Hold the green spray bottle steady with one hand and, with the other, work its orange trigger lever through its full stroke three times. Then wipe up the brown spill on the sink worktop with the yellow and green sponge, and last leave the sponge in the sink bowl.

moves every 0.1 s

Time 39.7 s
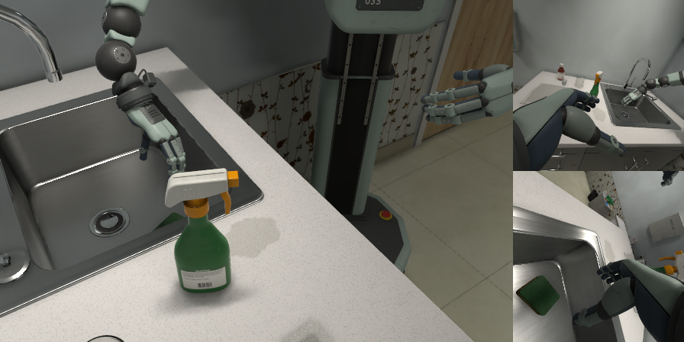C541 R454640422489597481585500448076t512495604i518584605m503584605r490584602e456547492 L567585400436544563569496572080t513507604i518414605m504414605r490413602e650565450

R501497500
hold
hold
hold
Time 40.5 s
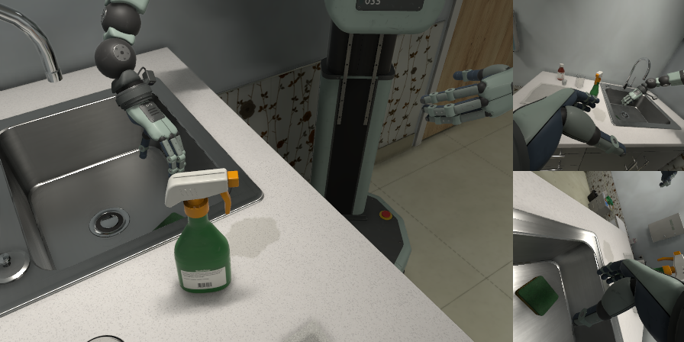C541 R454639421489597481585500448076t512495604i518584605m503584605r490584602e456547492 L567585400436544563569496572080t513507604i518414605m504414605r490413602e650565450

hold
R501499501
hold
hold
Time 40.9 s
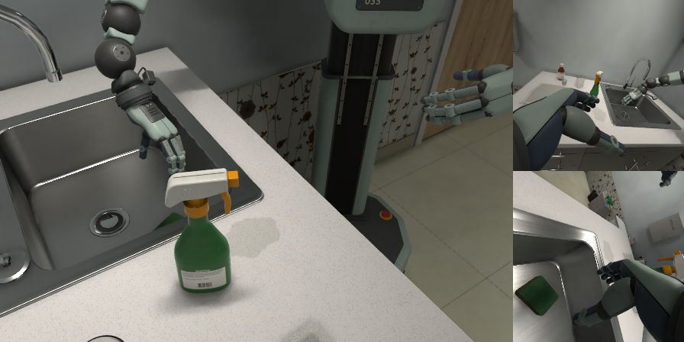C541 R454639421489597481585500448076t512495604i518584605m503584605r490584602e456547492 L567585399436544563569496572080t513507604i518414605m504414605r490413602e650565450

hold
hold
hold
hold
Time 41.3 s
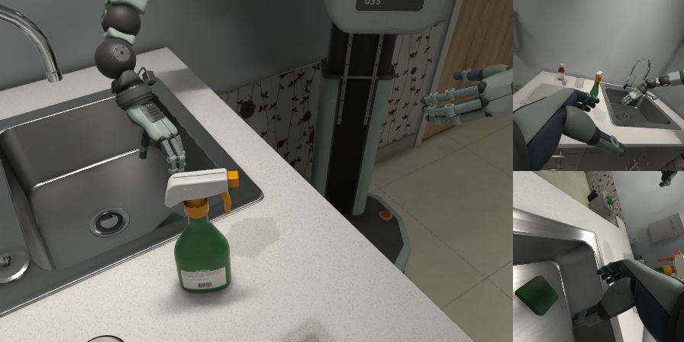C541 R454639421489597481585500448076t512495604i518584605m503584605r490584602e456547492 L567585399436544563569496572080t513507604i518414605m504414605r490413602e650565450

hold
hold
hold
hold
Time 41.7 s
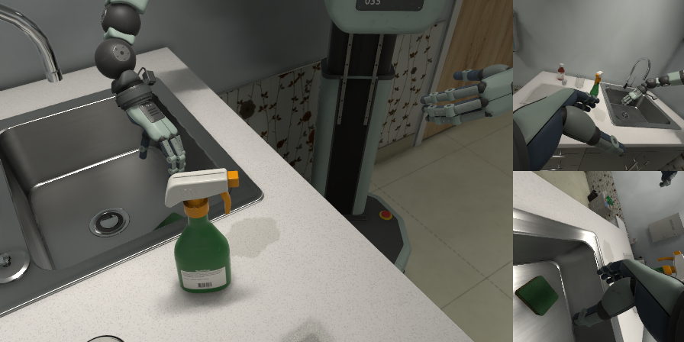C541 R454639421489597481585500448076t512495604i518584605m503584605r490584602e456547492 L567585399436544563569496572080t513507604i518414605m504414605r490413602e650565450

done
